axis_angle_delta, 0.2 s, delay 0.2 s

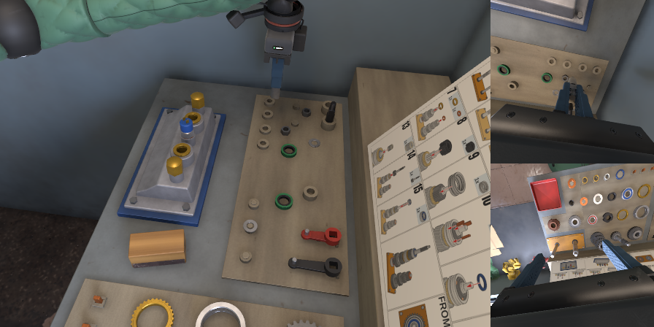R 634 -105 400, 0 0 -100, 0 100 0, 110. L 746 746 132, 1 1 -100, 11 99 1, 11. Base. Camera 710 112 601, -2 65 -76, 100 6 2

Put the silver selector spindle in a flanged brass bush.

right position: -0.1 0.0 0.0; rotation: -0.38 -0.89 0.24 0.1
left position: -8.3 -3.8 2.4; rotation: -0.66 -0.04 0.75 1.2; gripper: 0.0
base: 0.0 0.0 0.0
